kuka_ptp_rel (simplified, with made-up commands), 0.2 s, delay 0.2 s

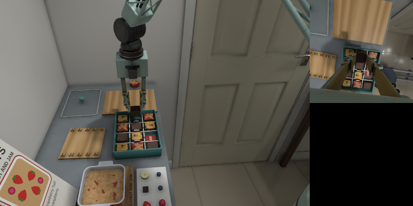R joints 48 42 102 0 36 41, 551 -582 102, 0 0 -100, -100 -2 0, 42. Torso joints 171. Camera 534 184 677, -7 -80 -59, -100 9 0

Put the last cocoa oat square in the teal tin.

PTP_REL {A1 0.01, A2 1.12, A3 0.28, A4 0.00, A5 -1.43, A6 0.00}
GRIP(40.1)
